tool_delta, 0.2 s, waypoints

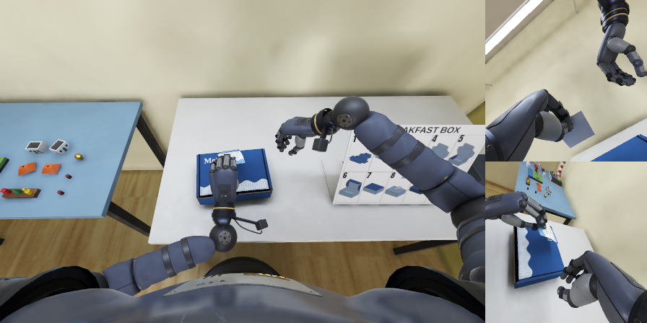R 138 525 365, -3 100 -6, -81 1 58, 13, tips 15 33 124, 21 61 125, 4 61 125, -13 59 122, -27 61 110. L -32 536 330, 3 38 92, 2 92 -38, 0, tips 15 -40 124, 18 -50 124, 5 -51 123, -12 -51 121, -28 -51 109. Base. Head 0 58. Camera 725, 0 85 52, 100 0 0

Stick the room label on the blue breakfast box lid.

R501532528501504487493t500503500i500495500m500495500r500495500l500495500 L517511512500501504500t501485494i501511495m500503498r500501500l500500500 B500500500 E501500
